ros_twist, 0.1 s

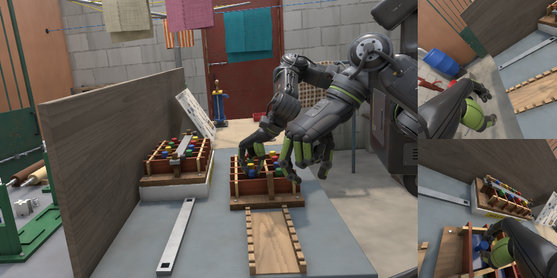R 460 72 86, 3 3 -100, 94 -35 2, 15, tips 16 30 124, 24 61 125, 7 59 124, -10 43 56, -22 41 51. L 299 447 214, 0 -1 -100, -93 -36 1, 33, tips 15 -23 125, 23 -71 126, 7 -71 125, -10 -40 66, -22 -39 59. Base. Camera 304 1047 436, 27 -93 -24, -96 -26 -9

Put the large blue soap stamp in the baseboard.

right_twist: {linear: {x: 0.000, y: 0.000, z: 0.000}, angular: {x: 0.00, y: 0.00, z: 0.00}}
right_gripper: {position: 0.001}
right_thumb: {thumb_x: -0.020, thumb_y: -0.050, thumb_z: 0.010}
right_index: {index_x: 0.010, index_y: 0.030, index_z: 0.010}
right_middle: {middle_x: 0.000, middle_y: 0.000, middle_z: 0.000}
right_ring: {ring_x: 0.000, ring_y: 0.000, ring_z: 0.000}
right_little: {little_x: 0.000, little_y: 0.000, little_z: 0.000}
left_twist: {linear: {x: 0.000, y: 0.000, z: 0.000}, angular: {x: 0.00, y: 0.00, z: 0.00}}
left_gripper: {position: 0.043}
left_thumb: {thumb_x: 0.000, thumb_y: 0.000, thumb_z: 0.000}
left_index: {index_x: 0.000, index_y: 0.000, index_z: 0.000}
left_middle: {middle_x: 0.000, middle_y: 0.000, middle_z: 0.000}
left_ring: {ring_x: 0.000, ring_y: 0.000, ring_z: 0.000}
left_little: {little_x: 0.000, little_y: 0.000, little_z: 0.000}
cmd_vel: {linear: {x: 0.000, y: 0.000}, angular: {z: 0.00}}
